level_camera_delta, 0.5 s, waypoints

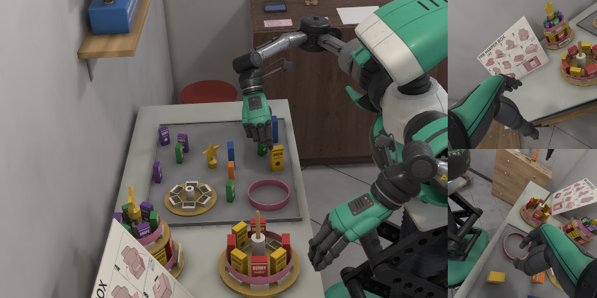R 75 866 1278, 20 98 -1, -3 -1 -100, 13, tips 16 27 125, 15 66 125, 7 44 74, -10 40 66, -21 39 59. L 178 749 740, 0 100 0, 99 0 14, 96, tips 15 12 123, 21 -106 124, 4 -106 125, -13 -107 122, -28 -104 102. Base. Camera 1009, -3 57 82, 100 6 0

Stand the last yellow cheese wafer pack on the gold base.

R518530551501470499499t500500500i500500500m500500500l500500500 L500500500 B500500500
